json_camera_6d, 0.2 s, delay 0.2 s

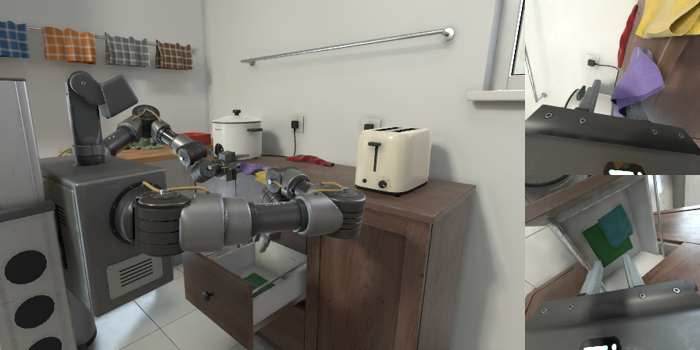R -10 235 1063, -23 77 59, -47 -62 63, 36. L -67 -54 1283, 72 -20 67, 3 97 26, 42. Base. Camera 1080, -1 -97 -23
{"right": {"position": [-0.010, 0.235, 1.063], "rotation": [-0.849, 0.134, -0.511, -0.475, -0.619, 0.626], "gripper": 0.036}, "left": {"position": [-0.067, -0.054, 1.283], "rotation": [0.696, 0.160, -0.700, 0.034, 0.966, 0.255], "gripper": 0.042}, "base": [0.000, 0.000, 0.000]}

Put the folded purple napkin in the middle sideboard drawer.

{"right": {"position": [-0.009, 0.235, 1.062], "rotation": [-0.849, 0.135, -0.511, -0.475, -0.619, 0.626], "gripper": 0.036}, "left": {"position": [-0.075, -0.053, 1.276], "rotation": [0.696, 0.160, -0.700, 0.034, 0.966, 0.255], "gripper": 0.020}, "base": [0.000, 0.000, 0.000]}
